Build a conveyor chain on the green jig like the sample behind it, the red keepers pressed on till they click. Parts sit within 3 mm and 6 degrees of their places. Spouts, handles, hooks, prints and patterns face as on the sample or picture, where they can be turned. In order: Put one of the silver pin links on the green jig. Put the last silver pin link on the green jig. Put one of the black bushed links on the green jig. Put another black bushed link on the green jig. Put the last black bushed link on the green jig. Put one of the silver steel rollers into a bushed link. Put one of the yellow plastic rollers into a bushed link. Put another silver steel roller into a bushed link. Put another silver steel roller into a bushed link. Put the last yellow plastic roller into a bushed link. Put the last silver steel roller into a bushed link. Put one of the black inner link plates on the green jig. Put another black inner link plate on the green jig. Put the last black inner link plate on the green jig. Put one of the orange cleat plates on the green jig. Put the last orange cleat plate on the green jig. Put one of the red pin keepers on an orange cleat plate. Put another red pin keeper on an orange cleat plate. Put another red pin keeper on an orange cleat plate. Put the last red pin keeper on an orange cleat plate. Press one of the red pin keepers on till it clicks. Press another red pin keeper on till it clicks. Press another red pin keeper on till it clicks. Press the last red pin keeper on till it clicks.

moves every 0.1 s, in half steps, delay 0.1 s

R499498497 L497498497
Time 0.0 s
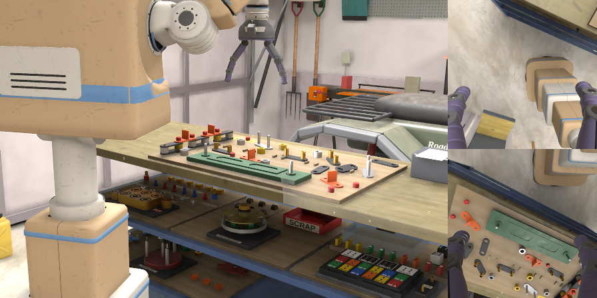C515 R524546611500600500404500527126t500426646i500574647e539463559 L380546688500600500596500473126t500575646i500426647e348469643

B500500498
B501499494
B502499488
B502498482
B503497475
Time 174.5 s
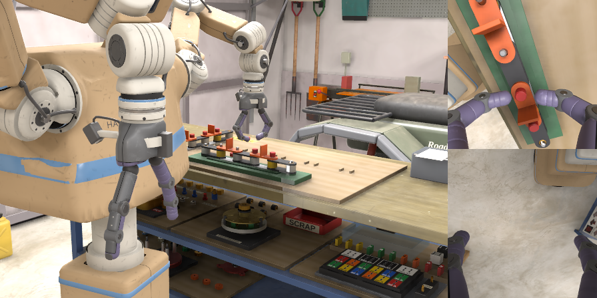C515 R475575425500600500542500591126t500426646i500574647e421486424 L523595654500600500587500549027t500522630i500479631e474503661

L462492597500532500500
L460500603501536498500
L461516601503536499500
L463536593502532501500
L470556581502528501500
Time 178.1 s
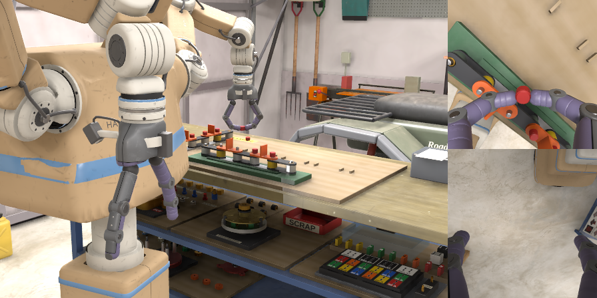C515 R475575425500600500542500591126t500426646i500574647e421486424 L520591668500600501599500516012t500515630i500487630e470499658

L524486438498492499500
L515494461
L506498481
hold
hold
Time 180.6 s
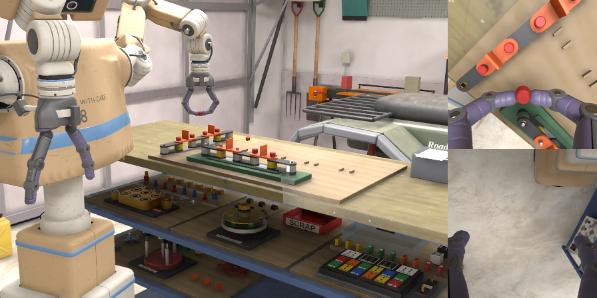C515 R434575475500600500542500591126t500426646i500574647e380486474 L485588706500600500598500520012t500515630i500487630e433498708

hold
hold
hold
L502498488
L508498475500498500500
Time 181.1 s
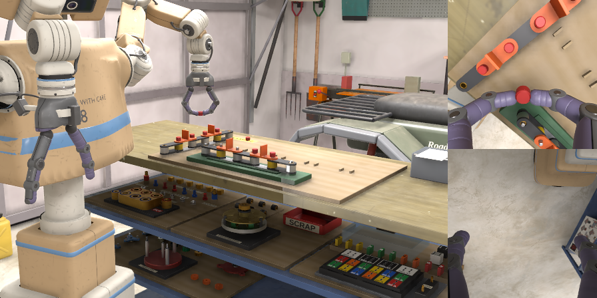C515 R434575475500600500542500591126t500426646i500574647e380486474 L484588706500600500598500520012t500515630i500487630e433498708

L517496455500494500500
L525498437500492500500
L533502418500492500500
L538508409498492499500
L538520409498490499500
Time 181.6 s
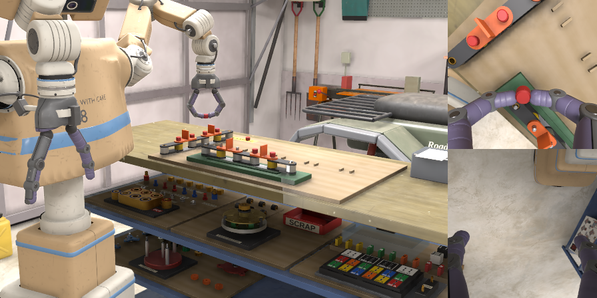C515 R434575475500600500542500591126t500426646i500574647e380486474 L492589688500600501596500527012t500515630i500487630e446499708

L535532412498490499500
L532542420498492499500
L530544428498492499500
L519536447498494499500
L511522466499496497500
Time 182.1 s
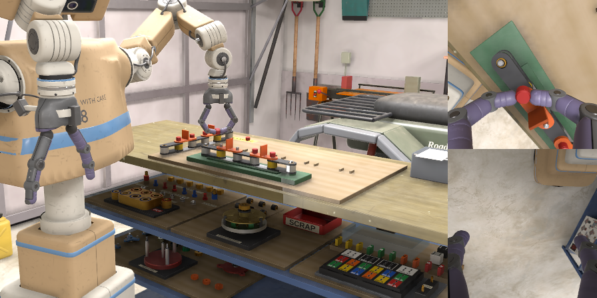C515 R434575475500600500542500591126t500426646i500574647e380486474 L500599669499600501594501533012t500515630i500487630e469505704

L503508484
L499500496
hold
hold
hold
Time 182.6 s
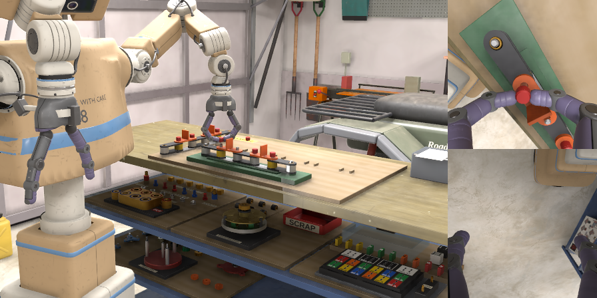C515 R434575475500600500542500591126t500426646i500574647e380486474 L502601666500600500594500534012t500515630i500487630e471506703

hold
L498500499
L500504500
L500510500
L497514501
L497510501
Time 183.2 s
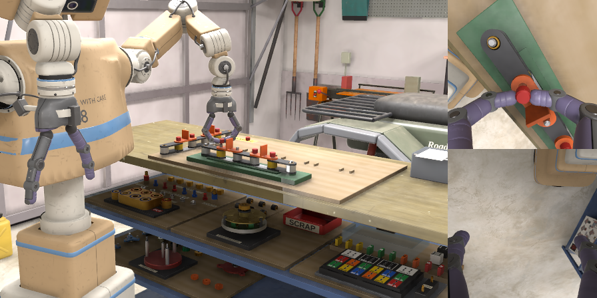C515 R434575475500600500542500591126t500426646i500574647e380486474 L502603666500600500594500534012t500515630i500487630e472507703

L498506499
hold
hold
Lt500495497
hold
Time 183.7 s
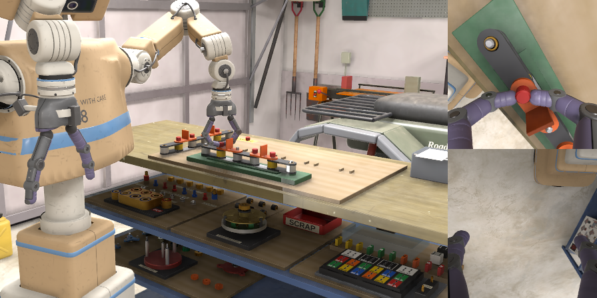C515 R434575475500600500542500591126t500426646i500574647e380486474 L502605666500600500594500534012t500515630i500487630e473508703

Lt500496498i500506498
Lt500499499i500502499
L498496499t500501500i500499500
Lt500504500i500497499
L497494501t500505500i500495499
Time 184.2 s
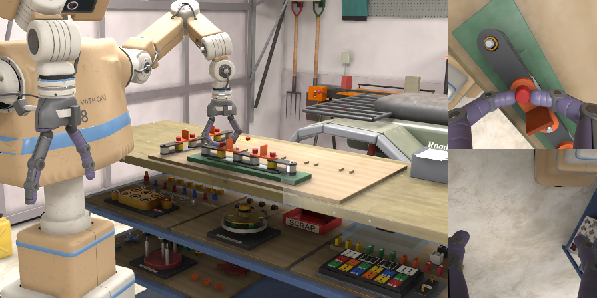C515 R434575475500600500542500591126t500426646i500574647e380486474 L502605666500600500594500534014t500516630i500486631e473508703

L497482501t500507501i500493500
L499470504t500504500
L503466518
L507472538502500501500
L515482564503500503500
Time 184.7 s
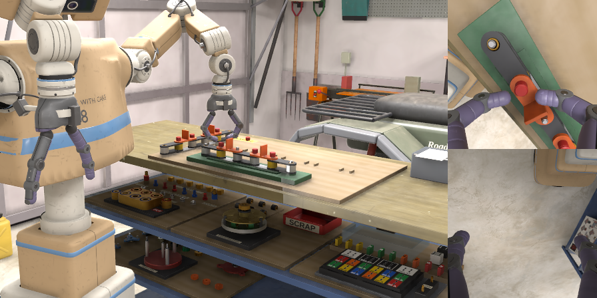C515 R434575475500600500542500591126t500426646i500574647e380486474 L503599668500600500594500534027t500522630i500479631e468505704

L523492585505500504500
L525498598508500502500e486496504
L527500605508500501500e492494499
L526500607508500501500
L526504607508500501500
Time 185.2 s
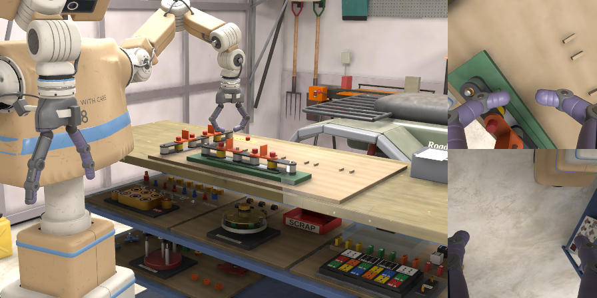C515 R434575475500600500542500591126t500426646i500574647e380487474 L510598695498600505594501534027t500522630i500479631e464505706

L528512608508500502500
L529518604508500502500
L527522603508500501500
L526526607510500501500
L526526607510500501500
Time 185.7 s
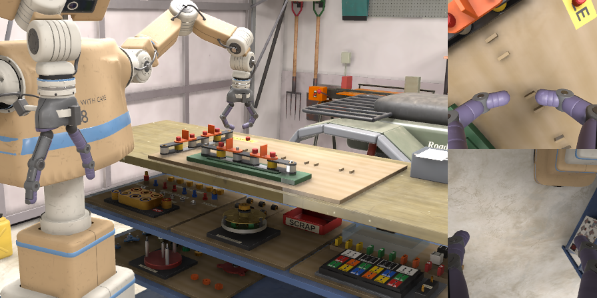C515 R434575475500600500542500591126t500426646i500574647e380487474 L518603721495599509594501535027t500522630i500478631e473511705

L528526602508500501500
L527526599508500501500
L524524590508500501500
L515518564
L508512540
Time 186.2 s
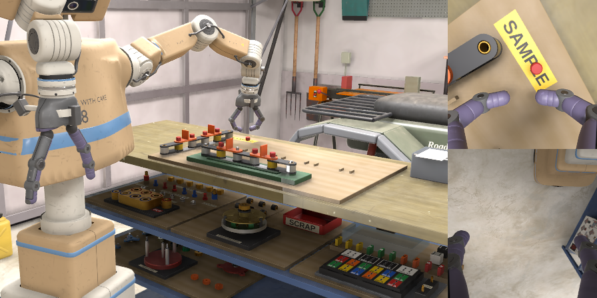C515 R434575475500600500542500591126t500426646i500574647e380487474 L525610746493599515594501535027t500522630i500478631e487525700

L503504518503502499500
hold
hold
hold
L498504499
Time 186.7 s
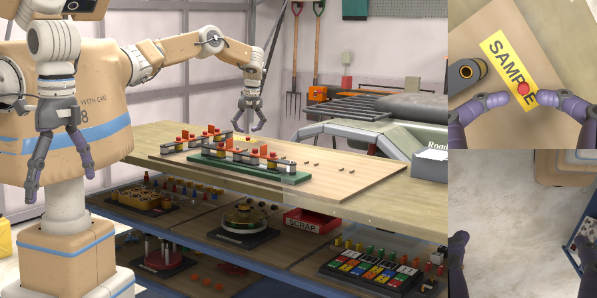C515 R434575475500600500542500591126t500426646i500574647e380487474 L526611750494599516594501534027t500522630i500478631e488527699

L498512499501498498500
L496522499
L496528499t500493500i500505500
L496524499
L498514499i500505500
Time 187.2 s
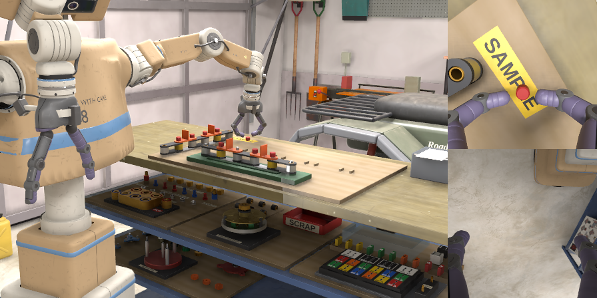C515 R434575475500600500542500591126t500426646i500574647e380487474 L526617750494598516594500535023t500519630i500480631e489531700

L499506497i500505500
Lt500499500i500505500
Lt500498500i500505500
Lt500501500i500502499
Lt500499498i500504497
